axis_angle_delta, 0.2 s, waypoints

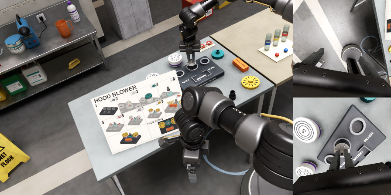R 593 -395 110, 0 -1 -100, -100 1 0, 14. L 480 366 318, 0 0 -100, 0 -100 0, 110. Base. Camera 390 792 1100, 29 -64 -71, -96 -22 -19

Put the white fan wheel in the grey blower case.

right position: 0.0 0.0 -0.8; rotation: 0.32 0.16 0.93 0.3; gripper: 0.1
left position: 0.0 -0.1 0.0
base: 0.0 0.0 0.0
